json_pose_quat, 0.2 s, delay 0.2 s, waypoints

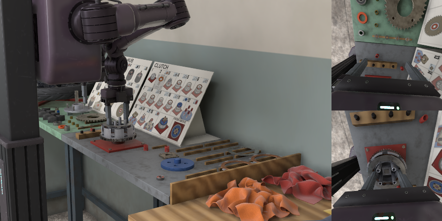R 286 105 92, 0 0 -100, 100 1 0, 59. L 322 336 134, 0 0 -100, 100 1 0, 110. Base. Camera -521 -1466 508, 53 82 -21, 84 -54 0
{"right": {"position": [0.286, 0.105, 0.092], "rotation": [0.001, 0.704, 0.710, -0.002], "gripper": 0.059}, "left": {"position": [0.322, 0.336, 0.134], "rotation": [0.002, 0.705, 0.709, 0.001], "gripper": 0.110}, "base": [0.000, 0.000, 0.000]}

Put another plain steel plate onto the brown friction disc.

{"right": {"position": [0.286, 0.105, 0.086], "rotation": [-0.001, 0.709, 0.705, 0.001], "gripper": 0.065}, "left": {"position": [0.321, 0.336, 0.134], "rotation": [0.002, 0.704, 0.710, 0.001]}, "base": [0.000, 0.000, -0.001]}
